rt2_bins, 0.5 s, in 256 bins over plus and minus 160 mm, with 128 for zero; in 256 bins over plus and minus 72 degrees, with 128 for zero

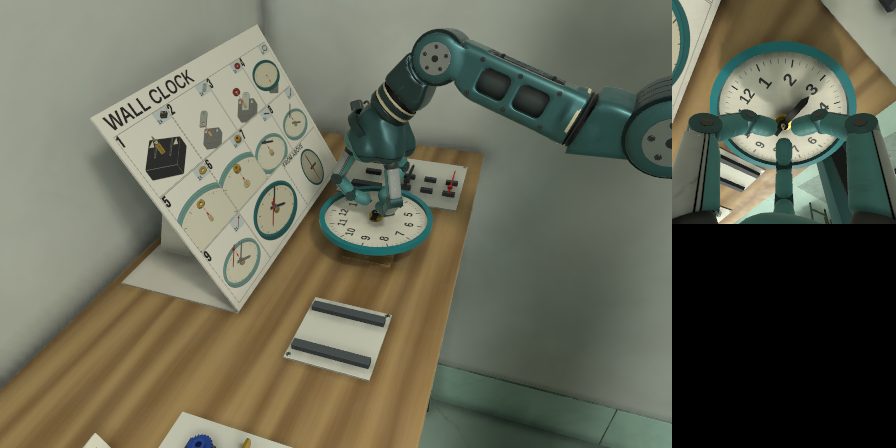R 400 368 928, 1 2 -100, -43 -90 -2, 18, tips 0 -17 136, 15 9 136, -15 9 137. Base. Camera -207 576 1354, 79 -19 -58, -24 -97 -2

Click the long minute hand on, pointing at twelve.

0 189 83 136 148 104 121 224 128 128 128 128 128 128 128 128 128 128 128 128
